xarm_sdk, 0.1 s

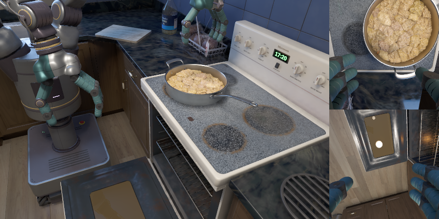R 718 116 722, 22 13 -97, 17 97 17, 144, tips 0 -93 232, 37 79 234, 0 79 234, -37 79 234. L 503 783 853, 0 0 -100, 0 -100 0, 146, tips 0 93 233, 37 -81 235, 0 -81 235, -37 -81 235. Camera 1507 109 1270, -73 34 -59, 42 91 2
right.set_servo_cartesian([718.2, 116.4, 722.0, 170.1, 10.9, 168.2])
right.set_gripper_position(608)
right.move_thumb(0.0, -93.2, 232.2)
right.move_index(36.8, 79.5, 234.4)
right.move_middle(0.0, 79.5, 234.4)
right.move_ring(-36.8, 79.5, 234.4)
left.set_servo_cartesian([503.5, 783.1, 852.7, 179.9, 0.1, 0.0])
left.set_gripper_position(615)
left.move_thumb(0.0, 93.5, 232.6)
left.move_index(36.8, -80.7, 234.8)
left.move_middle(0.0, -80.7, 234.8)
left.move_ring(-36.8, -80.7, 234.8)

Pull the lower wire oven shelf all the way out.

right.set_servo_cartesian([707.2, 145.4, 675.5, 165.4, 13.3, 165.8])
right.set_gripper_position(525)
right.move_thumb(0.0, -83.2, 232.2)
right.move_index(36.9, 67.5, 234.4)
right.move_middle(0.0, 67.5, 234.4)
right.move_ring(-36.9, 67.5, 234.4)
left.set_servo_cartesian([503.3, 783.2, 852.7, 179.9, 0.1, 0.0])
left.set_gripper_position(533)
left.move_thumb(0.0, 83.5, 231.6)
left.move_index(36.9, -68.7, 234.8)
left.move_middle(0.0, -68.7, 234.8)
left.move_ring(-36.9, -68.7, 234.8)
